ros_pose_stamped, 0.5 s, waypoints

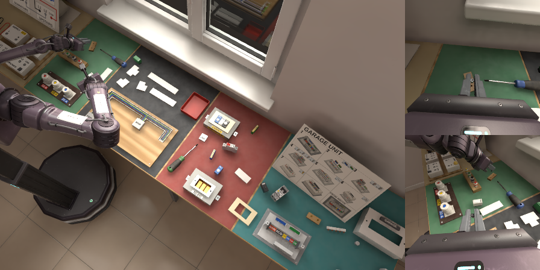R 415 -176 167, 44 62 -65, 82 -58 0, 8. L 679 -4 80, 73 -18 -65, -25 -97 -1, 8. Base. Camera -200 -992 1508, 36 12 -92, 33 -94 1
right_pose: {position: {x: 0.4146, y: -0.1756, z: 0.1674}, orientation: {x: -0.807, y: -0.418, z: -0.372, w: 0.192}}
right_gripper: {position: 0.0078}
left_pose: {position: {x: 0.6790, y: -0.0040, z: 0.0799}, orientation: {x: 0.902, y: -0.116, z: 0.412, w: 0.049}}
left_gripper: {position: 0.0078}
base: {forward: 0.0000, left: 0.0000, turn_left: 0.000}

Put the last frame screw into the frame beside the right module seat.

right_pose: {position: {x: 0.4141, y: -0.1751, z: 0.1677}, orientation: {x: -0.807, y: -0.418, z: -0.372, w: 0.191}}
right_gripper: {position: 0.0055}
left_pose: {position: {x: 0.6014, y: 0.0402, z: 0.1191}, orientation: {x: 0.895, y: -0.165, z: 0.408, w: 0.077}}
left_gripper: {position: 0.0063}
base: {forward: -0.0001, left: -0.0002, turn_left: 0.000}
